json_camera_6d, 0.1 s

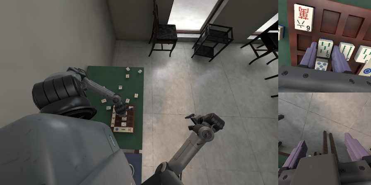R 384 226 674, 0 36 93, 51 80 -31, 94. L -138 194 873, 0 36 93, -3 93 -36, 39. Base. Head 59 69. Camera 928, 0 -36 -93
{"right": {"position": [0.384, 0.226, 0.674], "rotation": [0.860, -0.476, 0.185, 0.510, 0.801, -0.312], "gripper": 0.094}, "left": {"position": [-0.138, 0.194, 0.873], "rotation": [0.999, 0.032, -0.013, -0.034, 0.931, -0.362], "gripper": 0.039}, "base": [0.000, 0.000, 0.000], "head": [1.035, 1.200]}

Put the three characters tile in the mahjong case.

{"right": {"position": [0.384, 0.226, 0.674], "rotation": [0.860, -0.476, 0.185, 0.510, 0.802, -0.312], "gripper": 0.094}, "left": {"position": [-0.137, 0.183, 0.866], "rotation": [1.000, -0.009, 0.003, 0.009, 0.932, -0.363], "gripper": 0.039}, "base": [0.000, 0.000, 0.000], "head": [1.035, 1.200]}
